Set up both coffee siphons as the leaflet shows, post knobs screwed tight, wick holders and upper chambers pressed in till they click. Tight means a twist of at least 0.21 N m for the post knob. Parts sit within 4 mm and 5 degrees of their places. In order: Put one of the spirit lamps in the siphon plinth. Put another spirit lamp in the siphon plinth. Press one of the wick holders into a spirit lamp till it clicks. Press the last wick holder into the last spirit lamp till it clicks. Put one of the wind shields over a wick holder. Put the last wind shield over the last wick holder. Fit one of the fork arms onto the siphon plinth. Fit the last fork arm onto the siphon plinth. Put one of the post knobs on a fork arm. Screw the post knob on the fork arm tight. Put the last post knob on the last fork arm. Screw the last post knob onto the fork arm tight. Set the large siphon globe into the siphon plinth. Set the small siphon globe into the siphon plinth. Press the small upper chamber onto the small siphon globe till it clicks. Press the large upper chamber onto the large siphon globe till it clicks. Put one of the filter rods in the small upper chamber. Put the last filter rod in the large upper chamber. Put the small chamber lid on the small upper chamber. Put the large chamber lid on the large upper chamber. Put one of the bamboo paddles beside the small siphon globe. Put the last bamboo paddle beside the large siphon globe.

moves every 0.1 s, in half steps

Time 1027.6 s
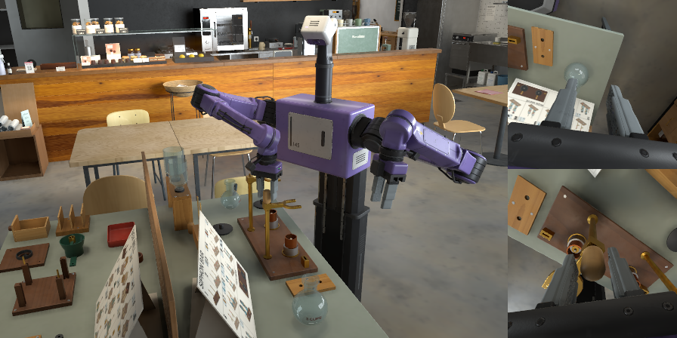C521 R511667604500600500408500538041e454590662 L588639527486599495532500405039e660625563

R499500501500350500500
R500500500500350500500
R500500500500350500500
R500500500500350500500
R500500500500350500500
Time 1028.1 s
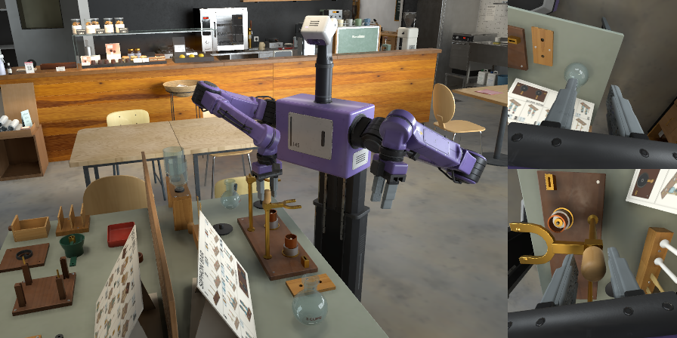C521 R511667603500600500419500442041e455588662 L588639527486599495532500405039e660625563

R500500500500350500500
R500500500500348500500
R500500500500348500500
R500500500500348500500
R500498500500350500500
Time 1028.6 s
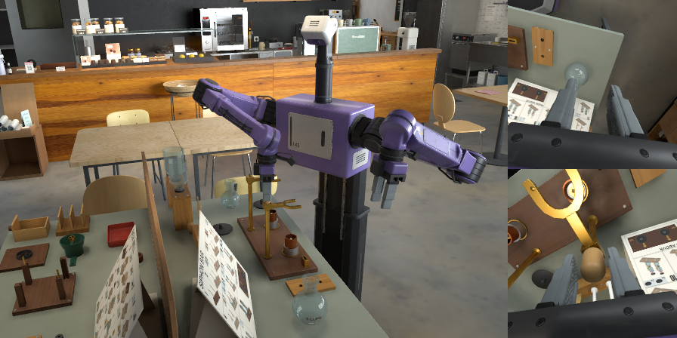C521 R511667603500600500508500400041e456585661 L588639527486599495532500405039e660625563

R500498500500350500500
R500500500501350499500
R500500500501350499500
R500500500500378500500
R499500501500422500500
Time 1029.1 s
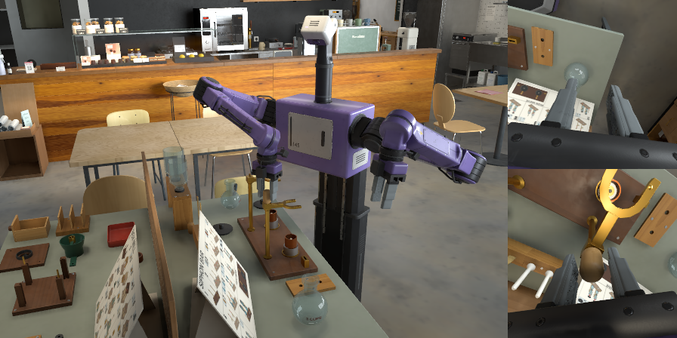C521 R511667603500600500586500448041e457584661 L588639527486599495532500405039e660625563

R500500503500462500500
hold
hold
hold
R500500500500500500460
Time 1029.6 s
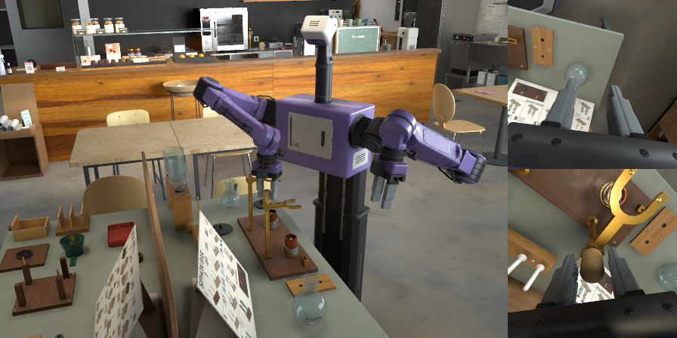C521 R511667604500600500591500458041e457584662 L588639527486599495532500405039e660625563

hold
hold
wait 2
R501500499500528500500
R501500499500570500500
R501500499500612500500
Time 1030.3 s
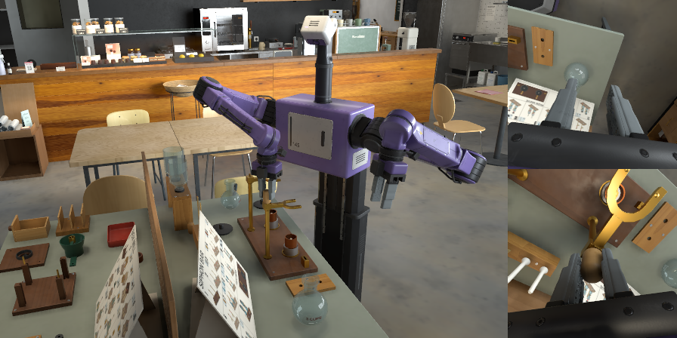C521 R511667604500600500585500447027e457584661 L588639527486599495532500405039e660625563

R500500500500634500500
R500500500500644500500
R500500500500646500500
R499500501500648500500
R499500501500648500500
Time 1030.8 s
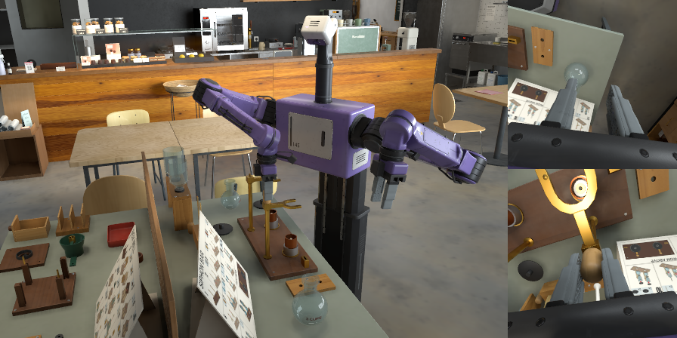C521 R511667603500600500507500400027e456585661 L588639527486599495532500405039e660625564

R499500501500648500500
R500500503500648500500
R498498504500648500500
R498498504500648500500
R500498506500648500500
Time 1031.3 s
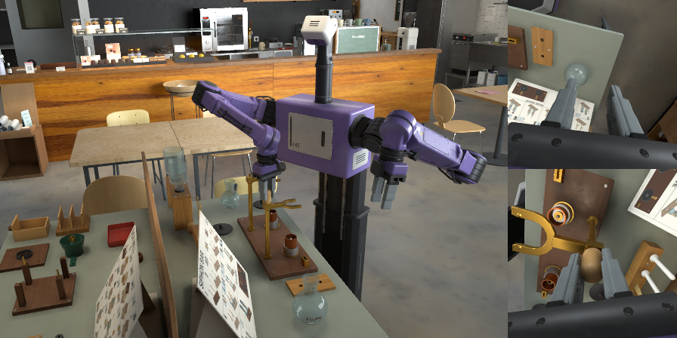C521 R511667603500600499420500440027e455588662 L588639527486599495532500405039e660625564

R500498506500648500500
R500498506500648500500
R501498507501648499500
R503498506501648499500
R503498506501648499500
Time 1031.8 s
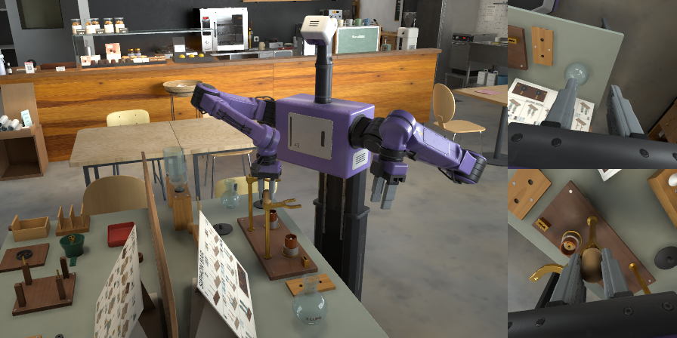C521 R510668603500600499406500535027e454590662 L588639527486599495532500405039e660625563

R503498506501648499500
R506498506501648499500
R506498506501648499500
R506498506501648499500
R506498503500648500500
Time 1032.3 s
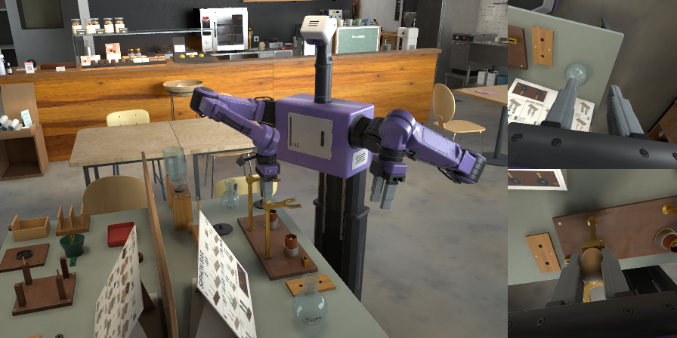C521 R510668603500600500478500598027e453593662 L587639527486599495532500405039e660625563

R506498503500650500500
R506498503500650500500
R504498502500652500500
R500498503501624499500
R498498504500582500500
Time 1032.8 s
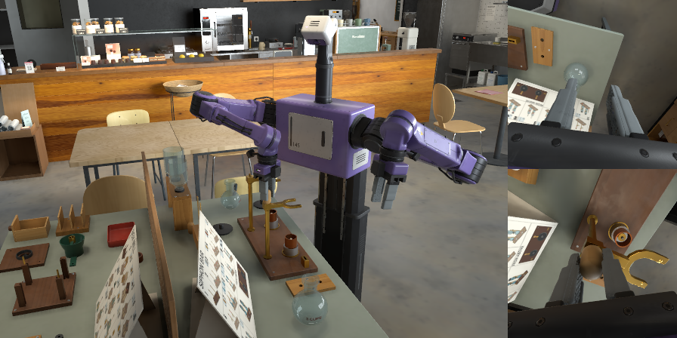C521 R511667603500600500568500573027e452597661 L588639527486599495532500405039e661625564

hold
hold
R501498504500508500500
hold
R501498504500504500516
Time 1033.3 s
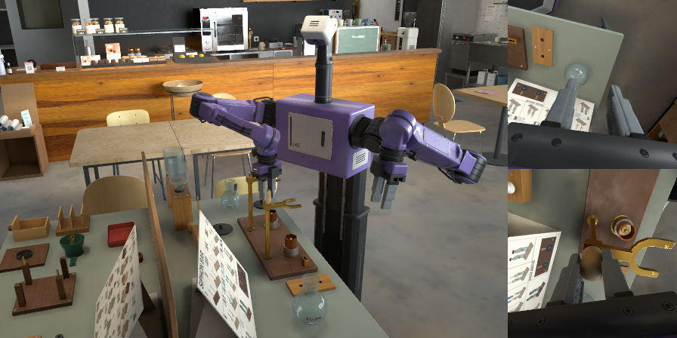C521 R511667603500600500579500561027e452598661 L588639527486599495532500405039e660625564

hold
hold
R500500500
hold
R499502499500476500500
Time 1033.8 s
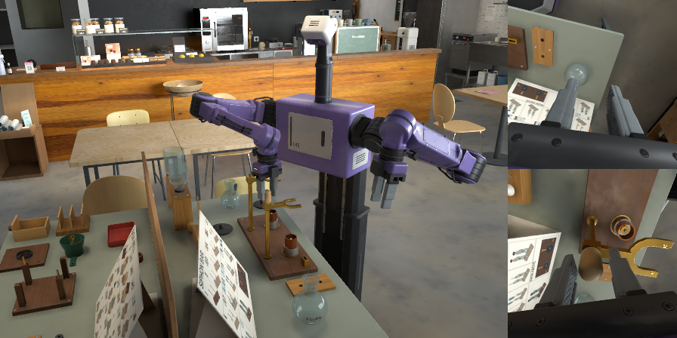C521 R511667604500600500580500560043e452598661 L588639527486599495532500405039e660625563

R500500500500440500500
R501500501500408500500
R501498501500388500500
R500500500500404500500
R500500500501436499500
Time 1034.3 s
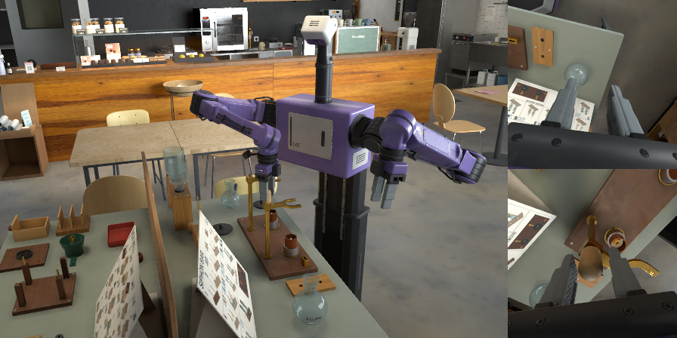C521 R511667604500600500538500592043e452596661 L588639527486599495532500405039e660625564

hold
hold
hold
hold
R500496500
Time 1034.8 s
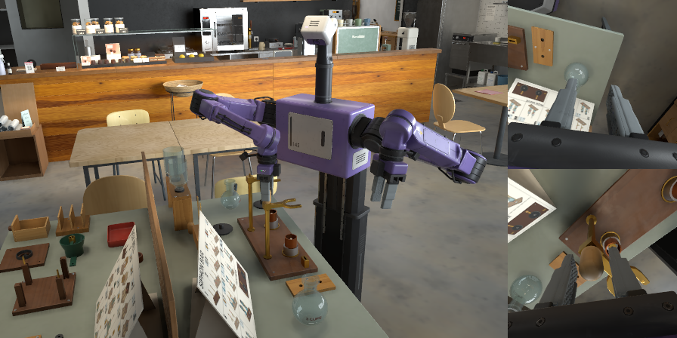C521 R511667604500600500525500597043e453595661 L588639527486599495532500405039e660625564

R500484500
R500468500
R500452500
R500442503
R500432503
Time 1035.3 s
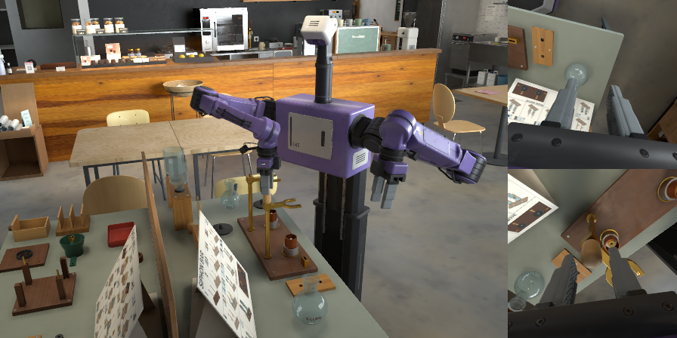C521 R511660604500600500525500597043e453592663 L588639527486599495532500405039e660625563

R499430501
R500446500
R500468500
hold
hold
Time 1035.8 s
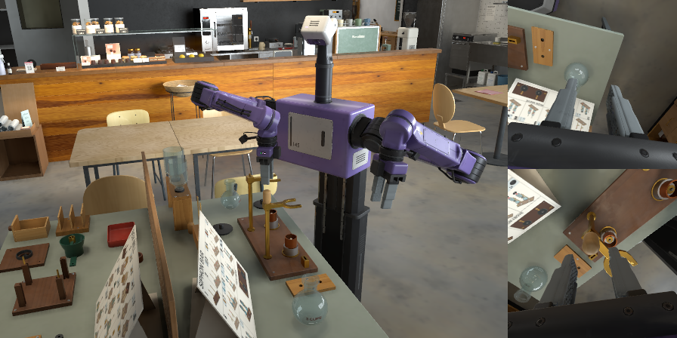C521 R511652604500600500525500597043e454588664 L588639527486599495532500405039e660625563

hold
hold
B497500495
B487500482
R500500503 B474501466
L500496508 B462501455
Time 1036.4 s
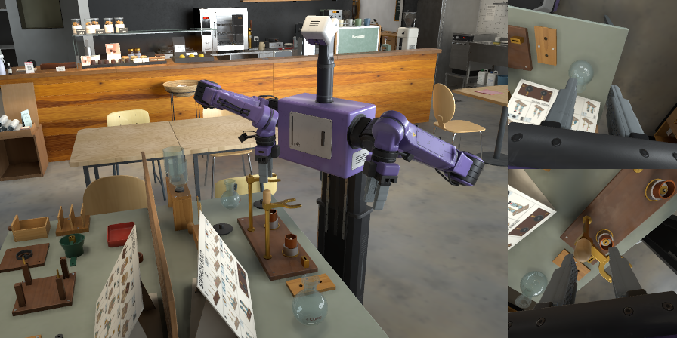C521 R510652610500600501532499595043e458588676 L581640528486599497526500403039e657625561

R504496513 B455501450
B453501446
L503500500 B457501448
B466500459
B480499476
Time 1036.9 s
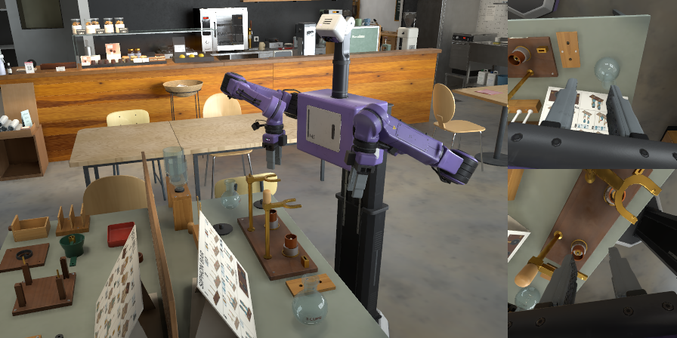C521 R519651640500600500550500587043e479588713 L573638546485599498507499400039e652625561

L494502494
R496502493 L499502493
R496502493500500500500 L499504493
hold
hold
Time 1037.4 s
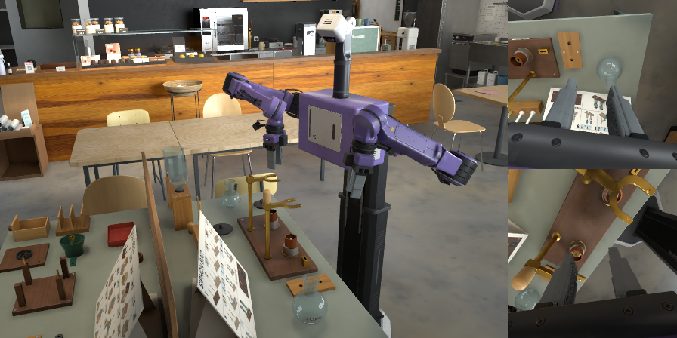C521 R519652640500600500550500586043e480588715 L572639546485599499506500400039e652625562

hold
hold
hold
L499500499
hold
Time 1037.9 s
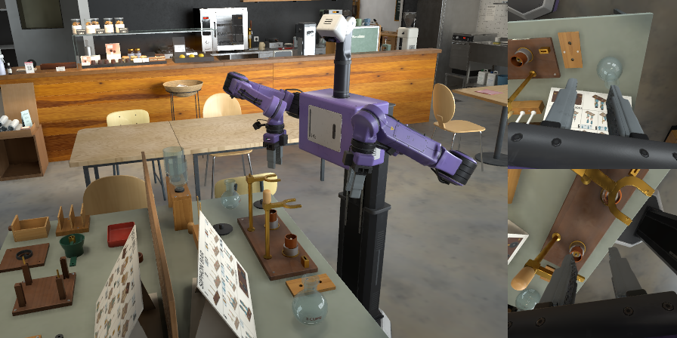C521 R519652641500600500551500586043e480588715 L572639546485599499505500400039e652625562

hold
hold
hold
R470500520499508501500 B500500500
R441500542499518501500
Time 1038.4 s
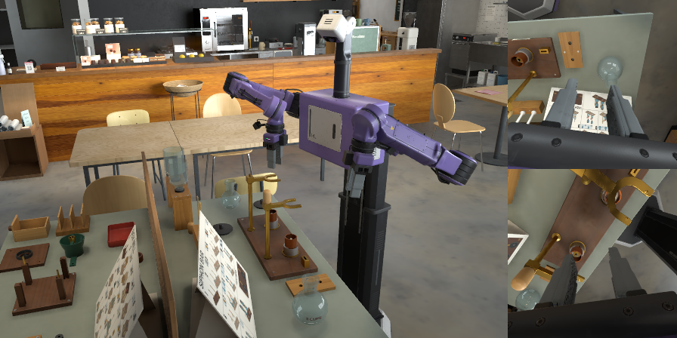C521 R518652641500600500551500586043e480588716 L572639546485599499505500400039e652625562

R409500567497526503500
R392500581497532503500
R383502586496534504500
R379504585496536504500
R378514578496536504500
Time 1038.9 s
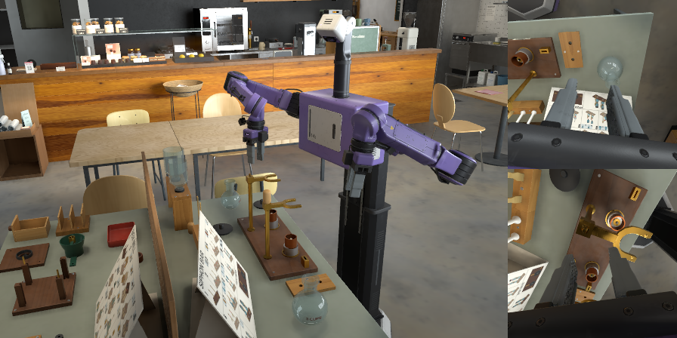C521 R498652655498600497568504574043e480591738 L572639546485599499505500400039e652625562

R375526572497536506500
R374546559498536504500
R374564545498534504500
R381584525498534504500
R387596509498536507500
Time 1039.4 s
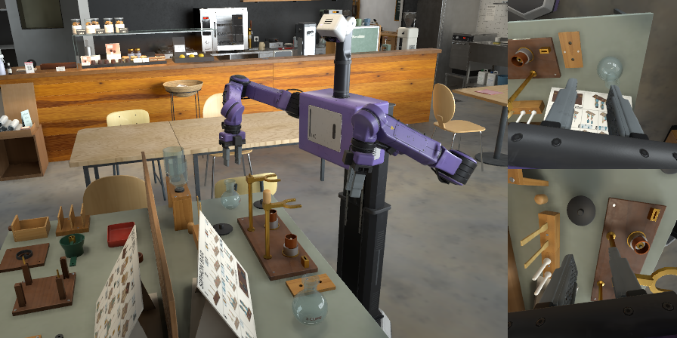C521 R474661666495600496583507556043e481597752 L572639546485599499505500400039e652625562

R395606495498536507500
R400612488498536507500
R404616484498536507500
R403618482498536507500
R404618481497536508500
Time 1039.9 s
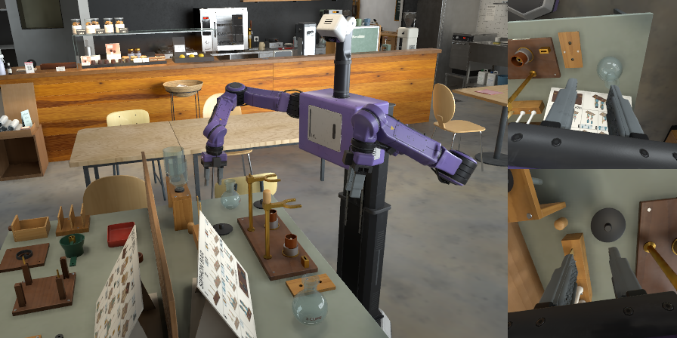C521 R455682664491600497594510534043e478605745 L572639546485599499505500400039e652625562

R406616479497536508500
R406616479497534508500
R409614479498534507500
R417602482498530507500
R431586486498526507500
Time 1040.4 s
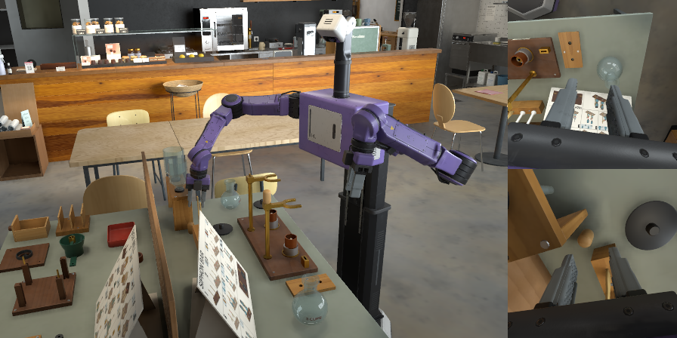C521 R436704661487599499598513511043e475617732 L572639546485599499505500400039e652625562

R455556490498518504500
R478530494498510504500
hold
R497504497
hold
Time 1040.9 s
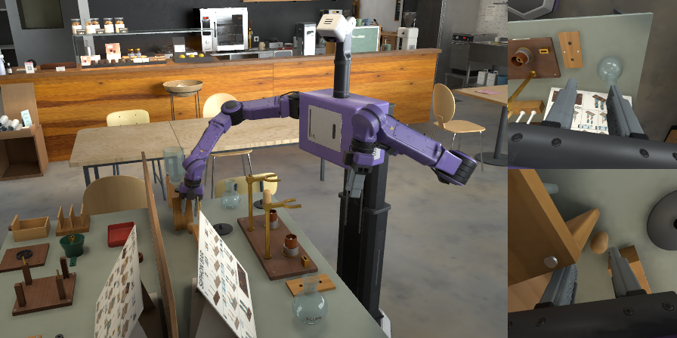C521 R431711660484599499599516504043e475621727 L572639546485599499505500400039e652625562

hold
R500526497
R503550497
R503570497
R501574499
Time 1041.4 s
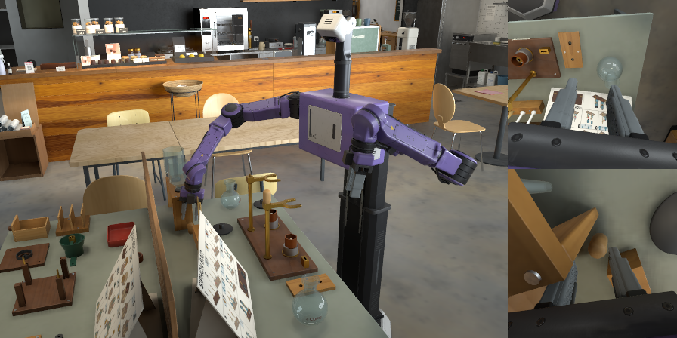C521 R431717659484599499599516504043e475625725 L572639546485599499505500400039e652625562

R500568500
R500556500
R500536500
hold
hold
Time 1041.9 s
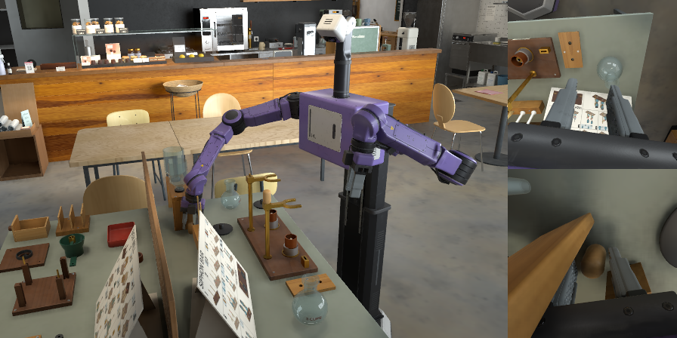C521 R431727659484599499599516504043e477631722 L572639546485599499505500400039e652625562

hold
hold
R500500500500500500460
R500500500500500500460
R500500500500500500471
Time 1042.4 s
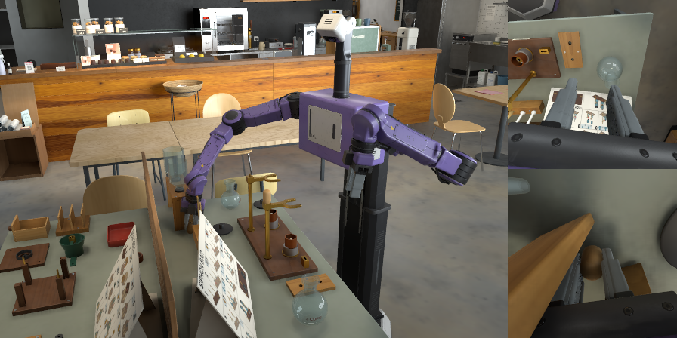C521 R431728659484599499599516504027e477631722 L572639546485599499505500400039e652625562

hold
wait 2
R501482501
R501462501500498500500
R510434504501488499500
R520414509500476497500
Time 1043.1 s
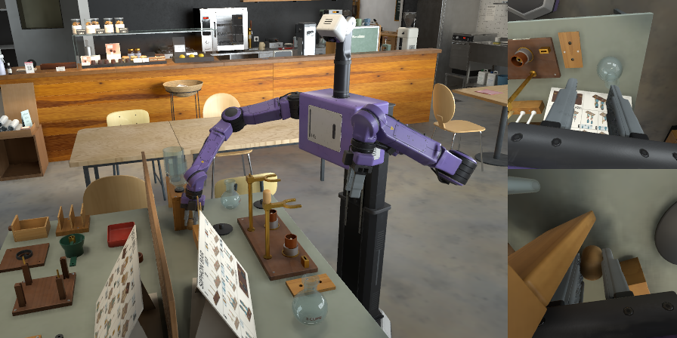C521 R432722659484599499598516507027e476628724 L572639546485599499505500400039e652625562

R534404512502464496500
R541398517500458494500
R548396518502452493500
R549396520502452493500
R552396520503450494500
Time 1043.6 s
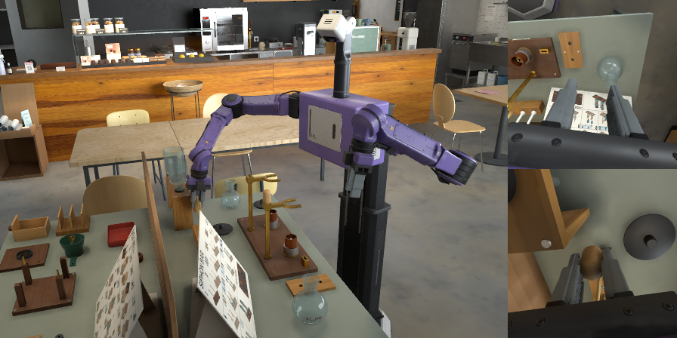C521 R439702662488599495593513535027e475616736 L572639546485599499505500400039e652625562

R550396521503450494500
R550396521503450494500
R550396521504450493500
R550396521504450493500
R550396521506448494500
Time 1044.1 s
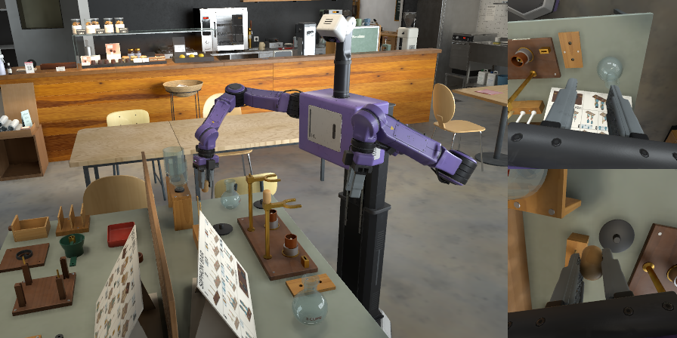C521 R449681666492600494576510564027e478606746 L572639546485599499505500400039e652625562

R555398520504448496500
R558398517504448496500
R566404512504450496500
R575410503506450494500e514470517
R584422492506450494500
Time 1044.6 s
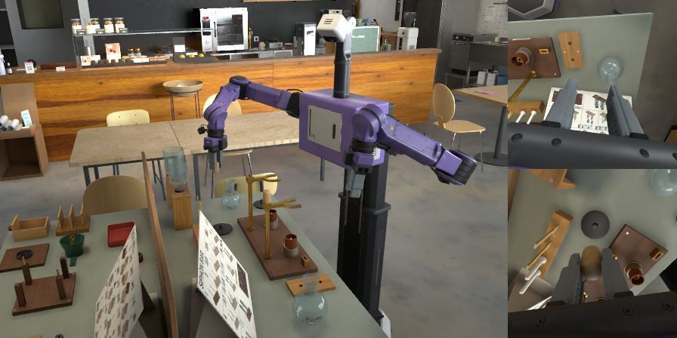C521 R461662669496600495551506586027e482598753 L572639546485599499505500400039e652625562

R591434482506450497500
R598450473506450497500
R603464463506448497500
R604478456506448497500
R603488452506450497500
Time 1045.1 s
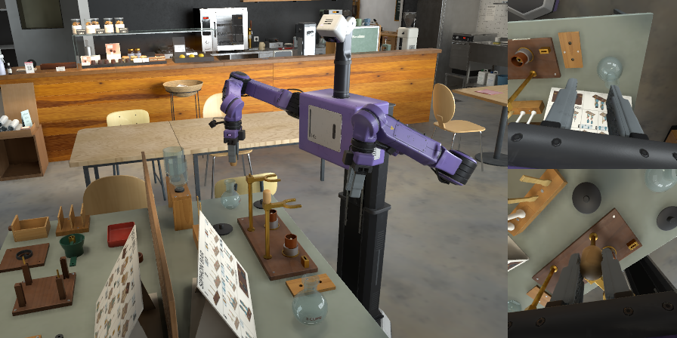C521 R481654663499600498519502598027e482592748 L572639546485599499505500400039e652625562

R596496453504454499500
R586498457503458497500
R560500470501470499500
R534500484
hold
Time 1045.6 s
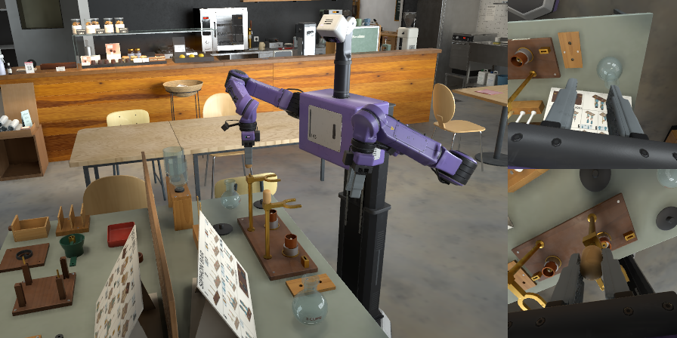C521 R494654656500600500496500600027e480589738 L572639546485599499505500400039e652625562

hold
hold
hold
R503516500
R504530499
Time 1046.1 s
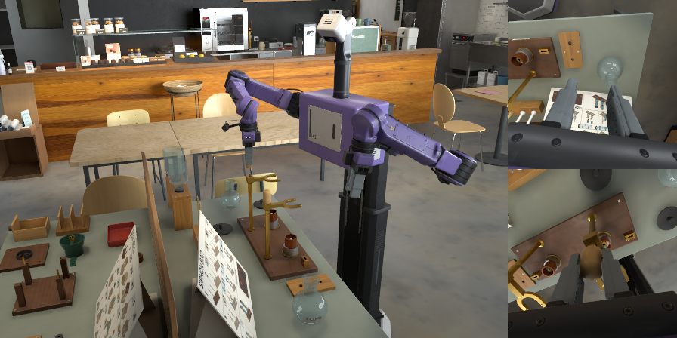C521 R494655656500600500496500600027e480589738 L572639546485599499505500400039e652625562

R506540500500500497500
R503538500
R501534501
R500528500
R500520500
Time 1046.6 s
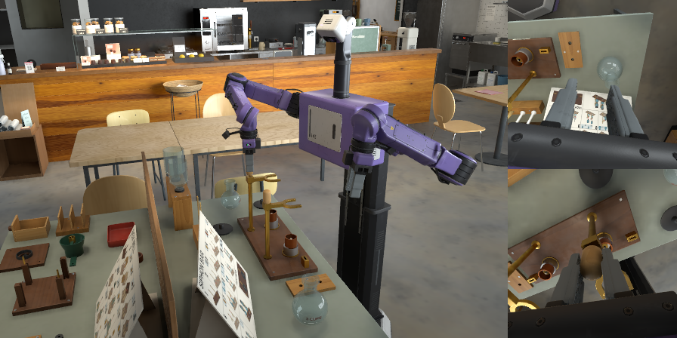C521 R495662656501600500496500600027e479592737 L572639546485599499505500400039e652625562

hold
R500504500
hold
hold
R500502500500538500500
R500502500501576501500
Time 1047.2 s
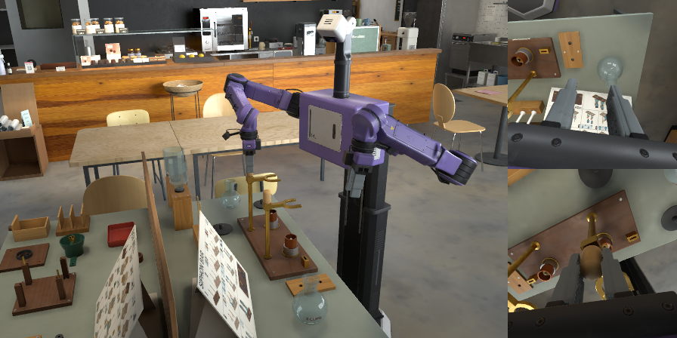C521 R495662656501600500499500600027e479593737 L572639546485599499505500400039e652625562

R500502500501608501500
R500502500501620501500
R500502500501624501500
R500502500503626500500
R501502501503628500500
